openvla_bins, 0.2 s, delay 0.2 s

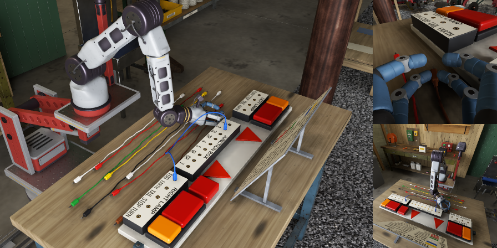R 140 -41 1613, 88 -2 48, 42 54 -73, 20, tips 18 -18 131, 18 18 131, -18 10 144, -18 -13 145. Base. Camera 1807, 1 -80 -60

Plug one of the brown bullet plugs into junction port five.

127 121 123 131 125 126 39 128 128 128 128 128 128 128 128 128 128 128 128 128 128 128
